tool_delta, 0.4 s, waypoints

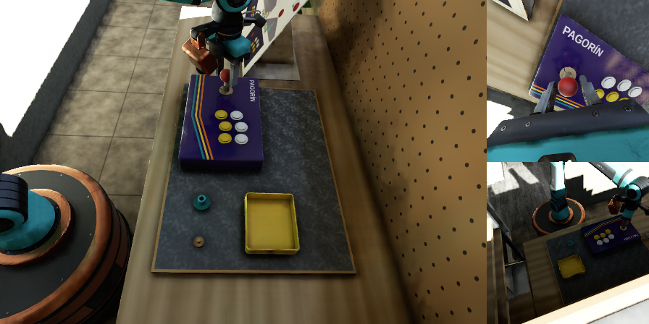R -8 485 603, 0 100 0, 68 0 -74, 44. Camera 600, 6 83 56, 100 -8 0

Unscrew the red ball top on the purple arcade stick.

R500500500500500515479
